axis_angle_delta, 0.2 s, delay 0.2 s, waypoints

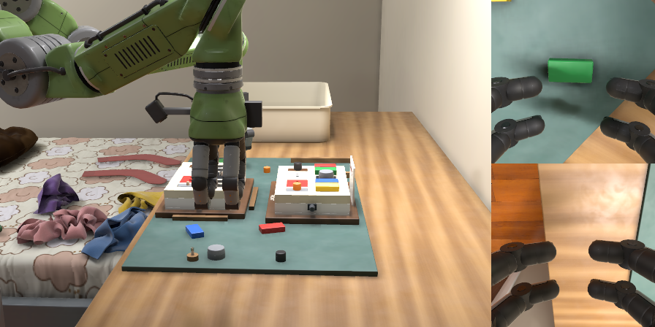R 472 -376 149, 0 0 -100, 4 100 0, 24, tips 18 -20 130, 18 20 130, -18 20 131, -18 -20 131. L 431 326 39, -1 -1 -100, -52 86 0, 48, tips 18 32 132, 18 -31 131, -18 -31 131, -18 31 130. Base. Camera 544 -1186 430, -5 96 -27, 100 5 -2

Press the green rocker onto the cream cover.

right position: 0.0 -0.1 0.0; rotation: -0.69 0.12 -0.71 0.5; gripper: 2.3; thumb: 0.0 0.0 0.0; index: 0.0 0.0 0.0; middle: 0.0 0.0 0.0; ring: 0.0 0.0 0.0
left position: 0.0 -0.1 -0.7; rotation: 0.64 -0.67 0.37 0.4; gripper: 4.7; thumb: 0.0 -0.1 -0.2; index: 0.0 -0.1 0.0; middle: 0.0 0.0 0.0; ring: 0.0 0.0 0.0
base: 0.0 0.0 0.0
